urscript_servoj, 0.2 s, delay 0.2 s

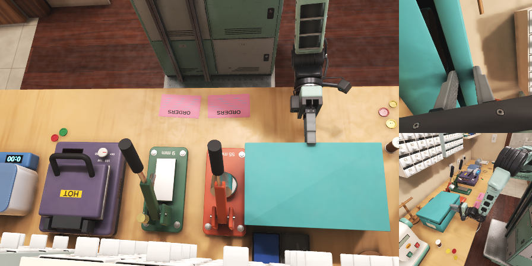R joints -72 77 -9 94 -108 75 86, 643 309 128, 100 0 -8, 8 -4 100, 25. Torso joints 760. Camera 900 162 913, -32 -15 -93, -6 99 -14
servoj([-1.2539, 1.3407, -0.1505, 1.6424, -1.8897, 1.3039, 1.5074])
rq_move(197)
set_torso([0.760])

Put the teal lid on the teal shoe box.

servoj([-1.2718, 1.3820, -0.1503, 1.6008, -1.8694, 1.3266, 1.4747])
rq_move(254)
